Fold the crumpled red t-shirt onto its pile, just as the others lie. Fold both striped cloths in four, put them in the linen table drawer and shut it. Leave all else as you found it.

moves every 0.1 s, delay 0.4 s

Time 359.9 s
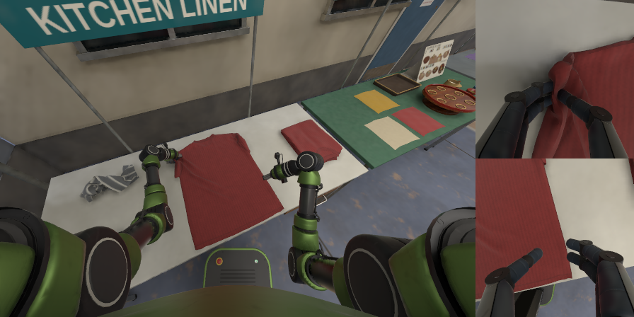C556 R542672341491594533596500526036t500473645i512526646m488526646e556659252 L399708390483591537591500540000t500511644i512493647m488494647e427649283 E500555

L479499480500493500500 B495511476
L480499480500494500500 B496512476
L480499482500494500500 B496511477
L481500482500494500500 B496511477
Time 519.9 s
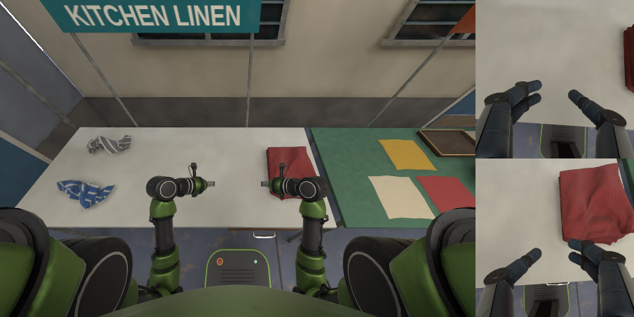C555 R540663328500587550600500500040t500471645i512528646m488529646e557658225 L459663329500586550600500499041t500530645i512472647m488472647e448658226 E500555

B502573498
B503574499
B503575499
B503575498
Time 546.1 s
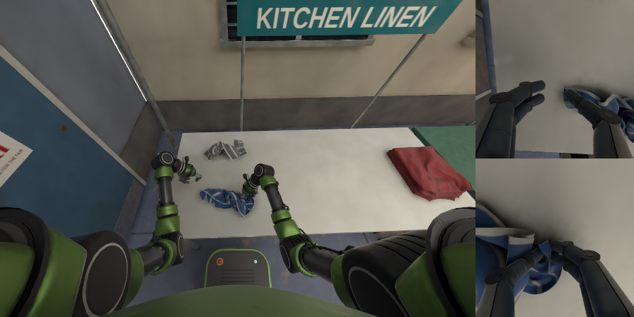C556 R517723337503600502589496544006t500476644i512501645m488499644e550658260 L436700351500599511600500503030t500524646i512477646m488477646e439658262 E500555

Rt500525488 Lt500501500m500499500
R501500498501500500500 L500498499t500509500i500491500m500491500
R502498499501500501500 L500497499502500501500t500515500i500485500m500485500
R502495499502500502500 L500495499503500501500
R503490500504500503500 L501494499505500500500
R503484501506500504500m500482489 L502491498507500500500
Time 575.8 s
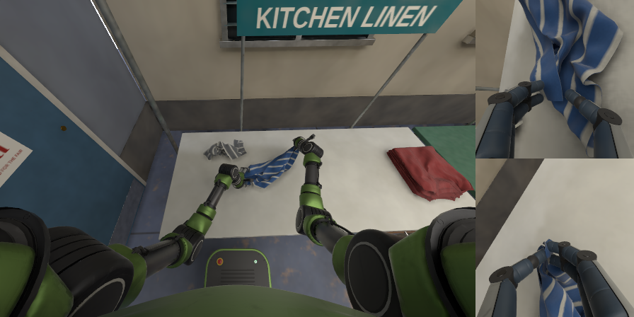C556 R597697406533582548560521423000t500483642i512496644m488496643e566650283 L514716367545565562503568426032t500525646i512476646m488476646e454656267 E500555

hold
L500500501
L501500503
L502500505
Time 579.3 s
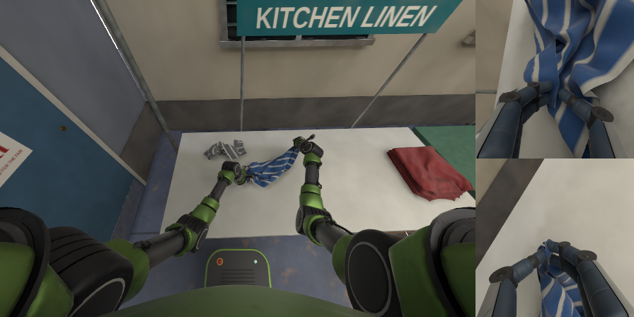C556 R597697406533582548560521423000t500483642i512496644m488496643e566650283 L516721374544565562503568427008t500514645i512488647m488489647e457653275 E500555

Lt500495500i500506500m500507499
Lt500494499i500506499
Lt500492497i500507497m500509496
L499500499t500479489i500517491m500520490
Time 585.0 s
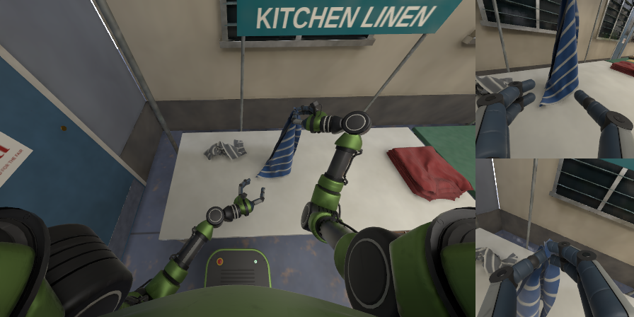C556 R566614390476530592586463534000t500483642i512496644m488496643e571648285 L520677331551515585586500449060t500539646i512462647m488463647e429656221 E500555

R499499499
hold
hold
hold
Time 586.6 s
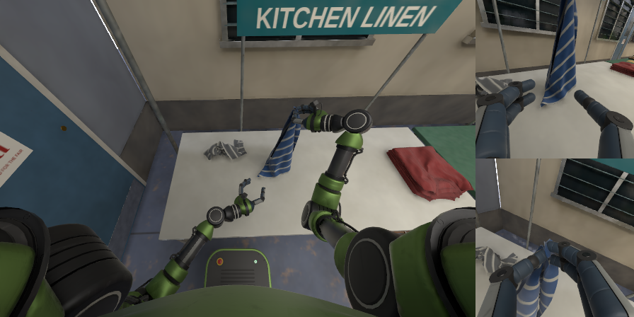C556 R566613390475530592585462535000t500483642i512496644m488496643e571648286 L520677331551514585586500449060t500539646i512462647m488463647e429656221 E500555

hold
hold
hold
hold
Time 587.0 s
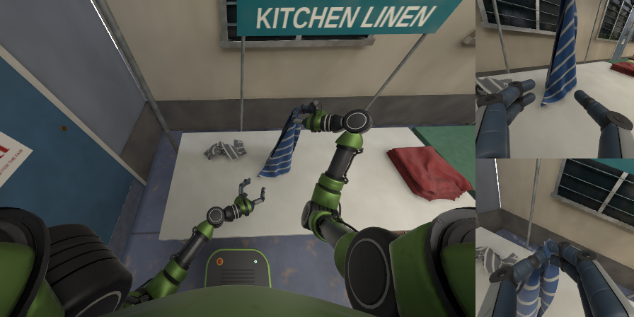C556 R566613390475530592585462535000t500483642i512496644m488496643e571648286 L520677331551514585586500449060t500539646i512462647m488462647e429656221 E500555

hold
hold
hold
hold
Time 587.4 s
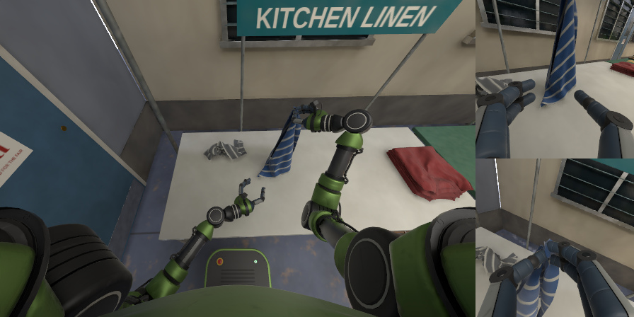C556 R566613390475530592585462535000t500483642i512496644m488496643e571648286 L520677331551514585586500449060t500539646i512462647m488463647e429656221 E500555

hold
hold
hold
hold
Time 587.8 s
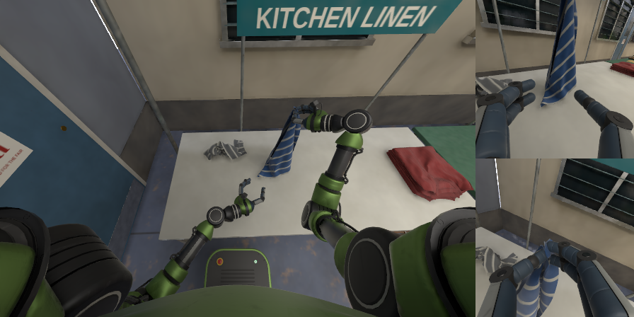C556 R566613390475530592585462535000t500483642i512496644m488496643e571648286 L520677331551514585586500449060t500539646i512462647m488462647e429656221 E500555

R497497498 L500500502
R495494498 L501501506501500499500
R490488498501500500500 L502501513502499499500
R486484499 L503502519502499498500
R482479499502500500500 L504502526503498498500
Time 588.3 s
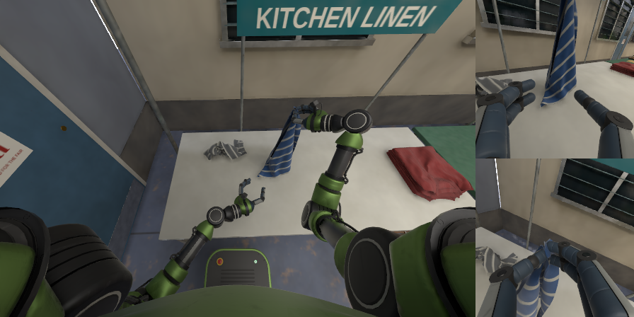C556 R566613390475530592585462535000t500483642i512496644m488496643e571648286 L520677331551514585586500449060t500539646i512462647m488463647e429656221 E500555

R479475498 L505503530503498498500
R477472498502500500500 L505503533504497498500
R477472497 L506504533504497498500
R477474497502500500500 L505503531504498498500
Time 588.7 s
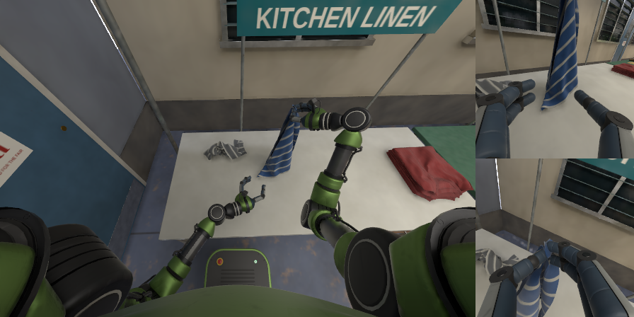C556 R563610390475530592585462535000t500483642i512496644m488496643e571647287 L521677335550512586586500449060t500539646i512462647m488463647e431657224 E500555

R480476497 L505503528504498498500
R484481498 L504502522
R489486498501499500500 L503501515
L501500508
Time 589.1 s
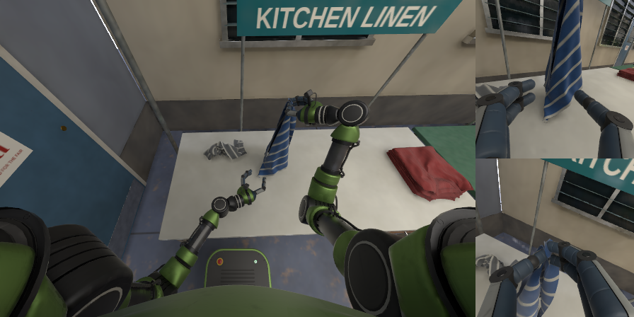C556 R556602390476528593586461534000t500483642i512496644m488496643e569645290 L523678346548507587588500452060t500539646i512462647m488462647e437659231 E500555

R496495498
hold
hold
hold
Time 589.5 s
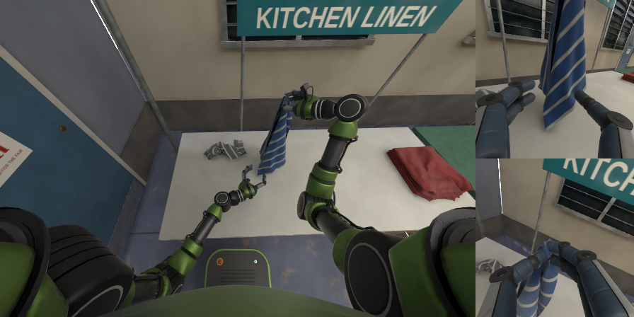C556 R551596389475527593585461534000t500483642i512496644m488496643e568644294 L524679353547504588588500453060t500539646i512462647m488463647e441659238 E500555

hold
hold
hold
R500500498
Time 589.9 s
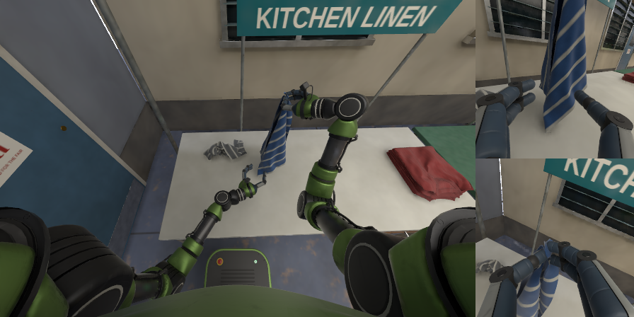C556 R551595389475527593585461534000t500483642i512496644m488496643e567643294 L524679353547504588588500453060t500539646i512462647m488463647e441659239 E500555

hold
hold
hold
R499499499
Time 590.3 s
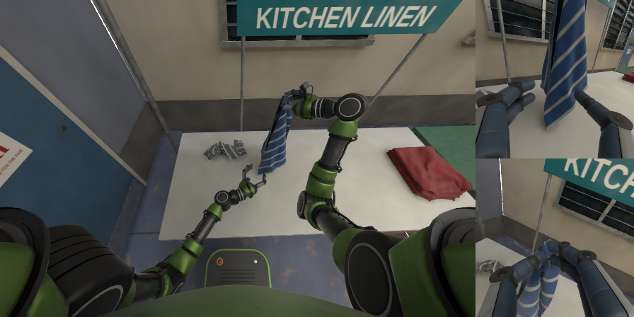C556 R551595389475527593585461534000t500483642i512496644m488496643e567643294 L524679353547504588588500453060t500539646i512462647m488463647e441659238 E500555

hold
hold
hold
hold
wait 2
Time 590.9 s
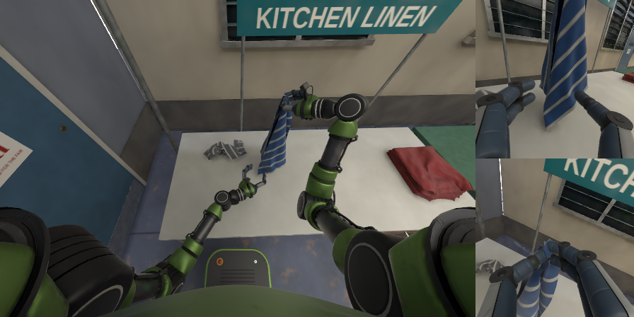C556 R551596389475527593585461534000t500483642i512496644m488496643e567643294 L524679353547504588588500453060t500539646i512462647m488463647e441659238 E500555

hold
R499497498 L499501501500501500500
R499494498 L498504502499502501500
R499489498501501500500 L497507506498505502500
R499485499 L495511508497508503500
R499481499502500500500 L494514511496511504500
R499478499 L493517514494513505500
R500476499502500500500 L492519515494514506500
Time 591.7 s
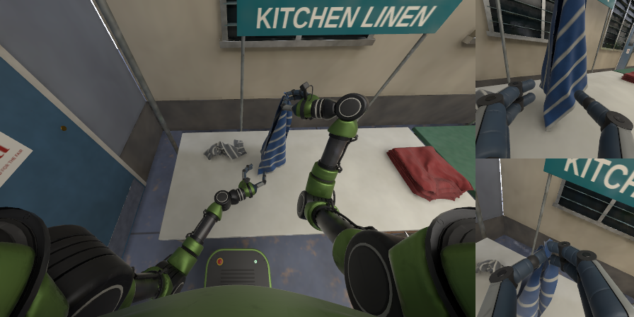C556 R551595389475527593585461534000t500483642i512496644m488496643e567643294 L524680354548504588588500452060t500539646i512462647m488463647e441659239 E500555

R500475498502500500500 L492519516493514506500
R499474498503500500500 L492519516493514506500
R499474498 L492519516493515506500
R499474499503500500500 L492520516493515506500
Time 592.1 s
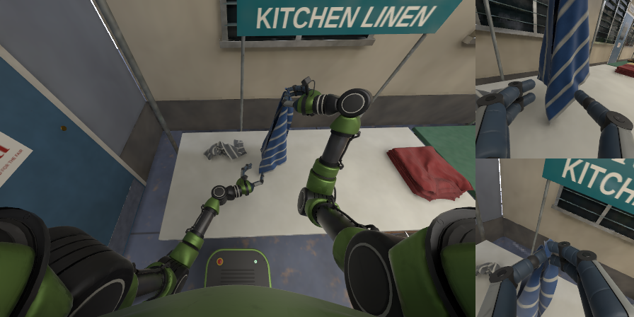C556 R551590389475525594585460533000t500483642i512496644m488496643e568641297 L523684357556509582582501443060t500539646i512462647m488462647e444660243 E500555

R499474499 L492519516493515506500
R499476499502500500500 L493518515494513505500
R499479498502500500500 L494515513495512505500
R499483498 L495511509496509504500
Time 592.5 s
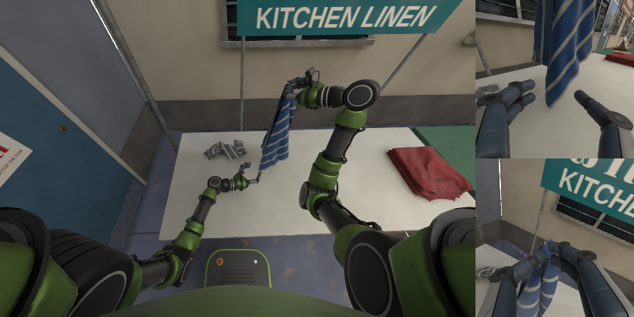C556 R551582389475523594585459532000t500483642i512496644m488496643e569637301 L521690362567519571572502431060t500539646i512462647m488462647e447659253 E500555

R499488498 L496507506497507503500
R500492498
hold
hold
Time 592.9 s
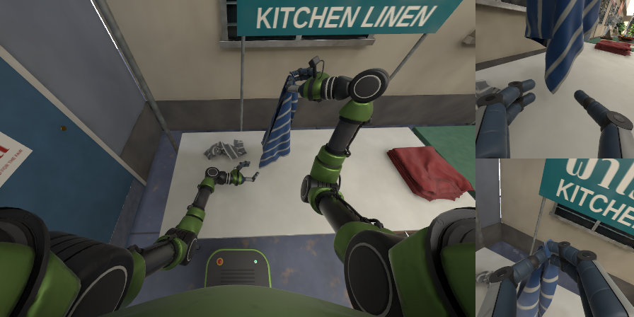C556 R551575389475521595586459532000t500483642i512496644m488496643e570633306 L519697366576527559561501421060t500539646i512462647m488462647e449656266 E500555

hold
hold
hold
hold
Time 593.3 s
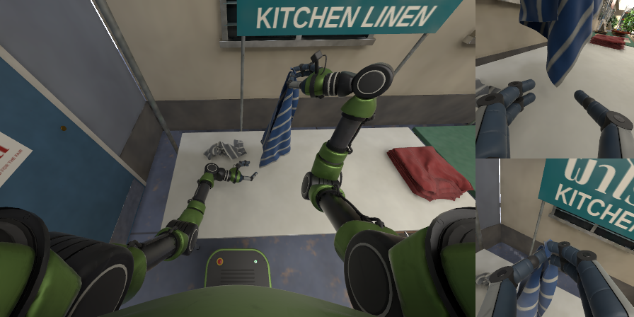C556 R551572389475520595585459531000t500483642i512496644m488496643e571632307 L519699368579530554556500417060t500539646i512462647m488462647e449655272 E500555

hold
L500500499502500501500t500495500i500505500m500505500
L500500499504500502500t500492499i500506499m500506499
L501501499509501504500t500497500i500503500m500503500
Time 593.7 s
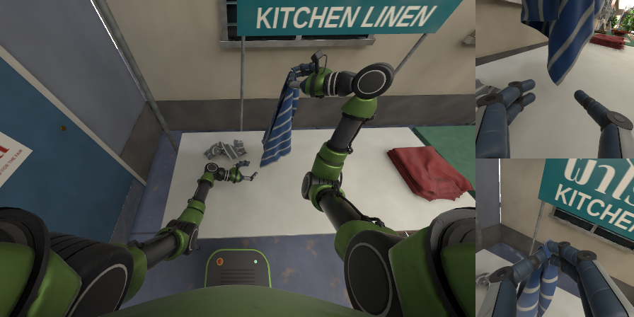C556 R551572389475520595586459531000t500483642i512496644m488496643e571632307 L519699368579531553556500417060t500539646i512462647m488462647e449655272 E500555

L501501499513502506500t500492499i500507499m500507499
L501501499517502508500t500501500i500501500m500500501
L501501499520502510500m500499500
L501501499522502511500
L501502499523502511500
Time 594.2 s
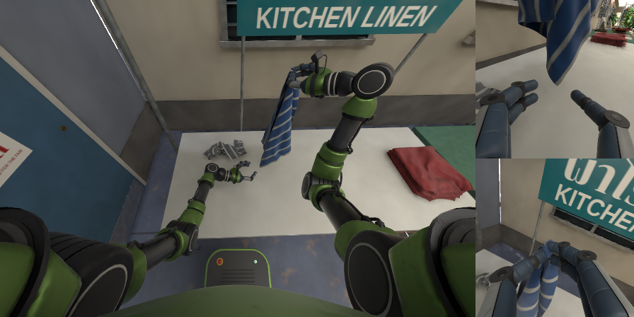C556 R551572389475520595586459531000t500483642i512496644m488496643e571632307 L519699368578530555556506417050t500534645i512467646m488467647e449655271 E500555

L501502499524502511500i500499500
L502502499524503512500
L501502499524503512500
L501502499524503512500
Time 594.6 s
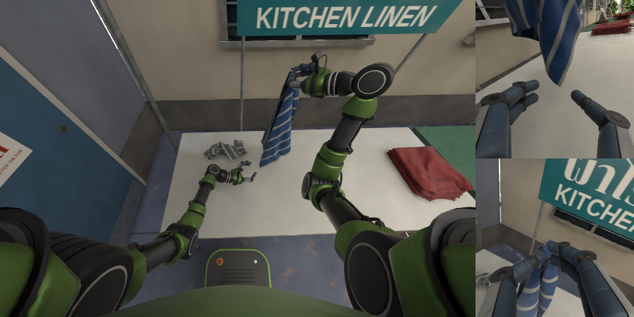C556 R551572389475520595586459531000t500483642i512496644m488496643e571632307 L519700368577526559552530420049t500534645i512468646m488467647e449656269 E500555

L501502499524502511500
L502502499524502511500
L501503499523502511500
L501502499523502512500
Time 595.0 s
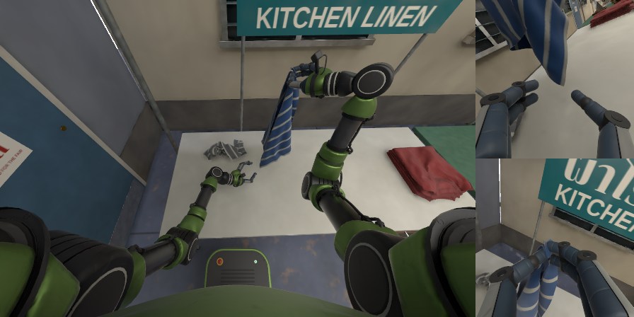C556 R551572389475520595586459531000t500483642i512496644m488496643e571632307 L520701368576519562544556429050t500534645i512467646m488467647e449657265 E500555

L501502499523502512500
L502501499524502511500
L501502499524502511500
L501502499524503511500
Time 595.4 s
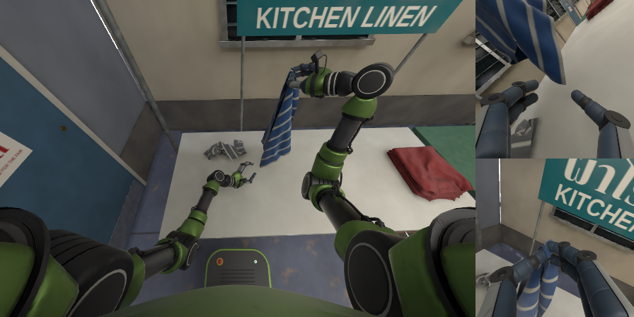C556 R551572389475520595586459531000t500483642i512496644m488496643e571632307 L520701369575512565534577446050t500534645i512467646m488467647e449657262 E500555

L501502499523503512500
L501502500523502512500
L501502500523502511500
L502502500523502511500
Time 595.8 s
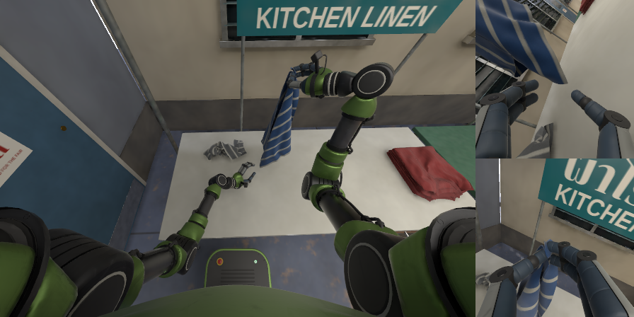C556 R551572389475520595586459531000t500483642i512496644m488496643e571632307 L521702369576504565523592467050t500534645i512467646m488467647e449658260 E500555

L503502501521502510500
L505501503518502509500
L509500506514501506500
L512499508510501504500
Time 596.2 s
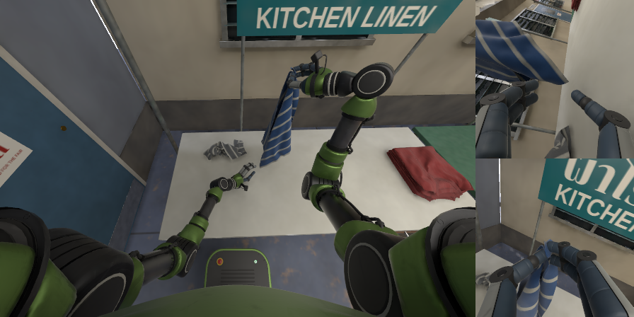C556 R551572389475520595586459531000t500483642i512496644m488496643e571632307 L522703369578498563510599491050t500534645i512467646m488467647e449658258 E500555

L515498511
L517498512
L518497513
L519497514
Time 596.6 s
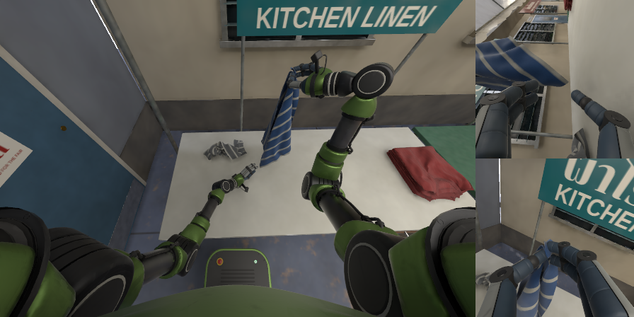C556 R551572389475520595586459531000t500483642i512496644m488496643e571632307 L524703370579493560501599510050t500534645i512467646m488467647e450658259 E500555

L518497513
L516498511
L512498508
L508498505
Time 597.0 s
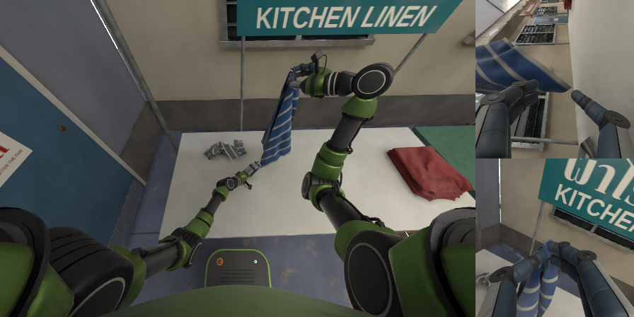C556 R551572389475520595586459531000t500483642i512496644m488496643e571632307 L529703374580492560500599514050t500534645i512467646m488467647e453657264 E500555

L504498503
hold
hold
hold
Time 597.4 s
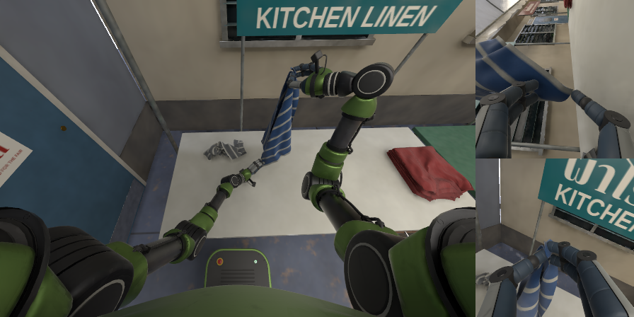C556 R551572389475520595586459531000t500483642i512496644m488496643e571632307 L534702378580492560500599514050t500534645i512467646m488467647e456655270 E500555

hold
hold
Lt500497500i500503500m500503500
Lt500496500i500505500m500505500
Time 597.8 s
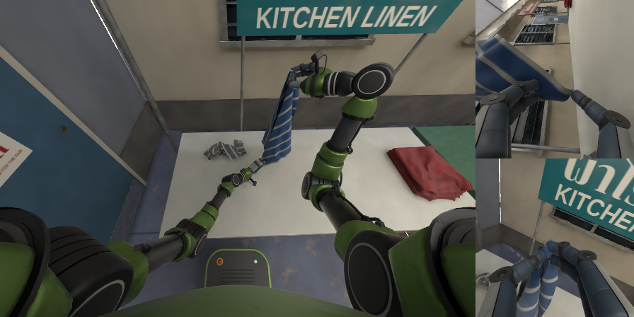C556 R551572389475520595586459531000t500483642i512496644m488496643e571632307 L535702379580492560500599514050t500534645i512467646m488467647e457654271 E500555

Lt500496500
Lt500496500i500505500m500505500
Lt500496500i500504500m500505500
Lt500496500i500504500m500505500
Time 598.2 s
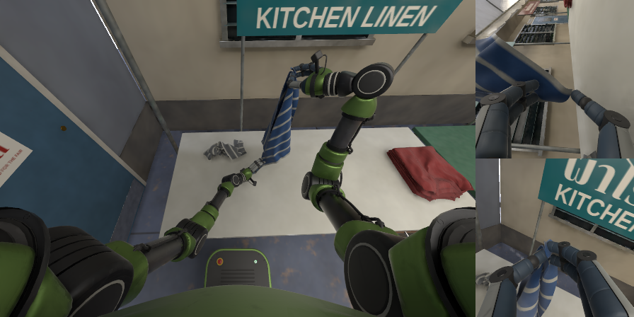C556 R551572389475520595586459531000t500483642i512496644m488496643e571632307 L535702379580492560500599514048t500533645i512469646m488468647e457654271 E500555

Lt500496500i500504500m500505500
Lt500496500i500504500m500505500
Lt500496500i500504500m500505500
Lt500496500i500504500m500505500
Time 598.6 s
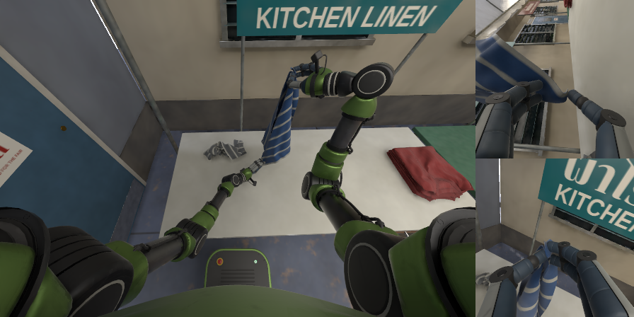C556 R551572389475520595586459531000t500483642i512496644m488496643e571632307 L535702379580492560500599514037t500528645i512474646m488474647e457654271 E500555

Lt500496500i500504500m500505500
Lt500496500i500504500m500505500
Lt500496500i500504500m500505500
Lt500496500i500504500m500505500
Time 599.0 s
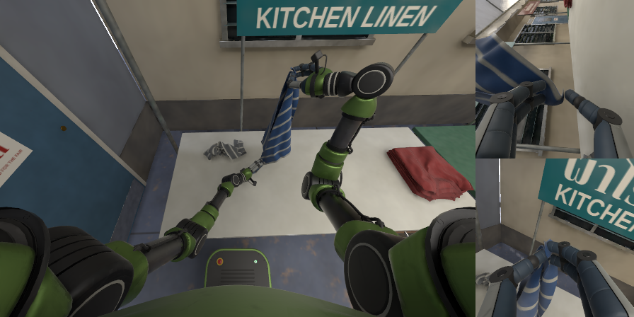C556 R551572389475520595586459531000t500483642i512496644m488496643e571632307 L535702379580492560500599514027t500523645i512479646m488480647e457654271 E500555

Lt500496500i500504500m500505500
Lt500496500i500504500m500505500
Lt500496500i500504500m500505500
Lt500496500i500504500m500506499
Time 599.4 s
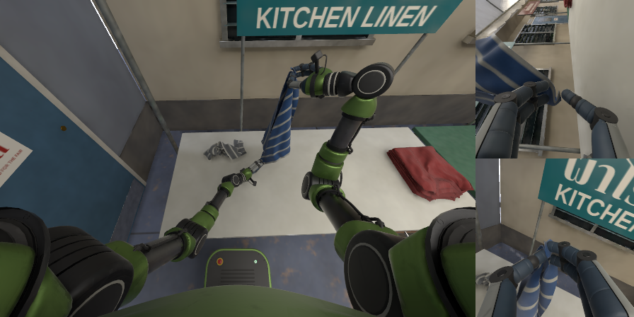C556 R551572389475520595586459531000t500483642i512496644m488496643e571632307 L535702379580492560500599514017t500518645i512483646m488486647e457654271 E500555

Lt500496500i500504500m500506499
Lt500496500i500505500m500505500
Lt500496500i500505500m500504500
Lt500495500i500505500m500505500
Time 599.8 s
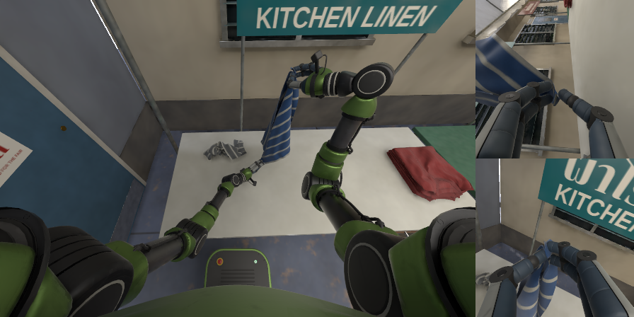C556 R551572389475520595586459531000t500483642i512496644m488496643e571632307 L535702379580492560500599514007t500514645i512488646m488491647e457654271 E500555

Lt500495500i500505500
Lt500494500i500505500
Lt500493499i500505500
Lt500497498i500501499
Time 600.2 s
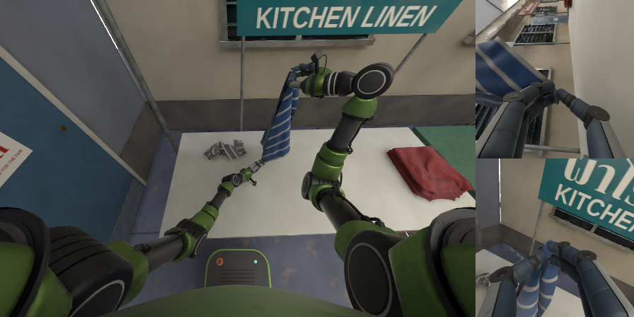C556 R551572389475520595586459531000t500483642i512496644m488496643e571632307 L535702379580492560500599514000t500510646i512492647m488495647e457654271 E500555

Lt500485492i500510495m500514493
Lt500474484i500519489m500524487
Lt500466477i500525485m500531482
Li500522486m500530482
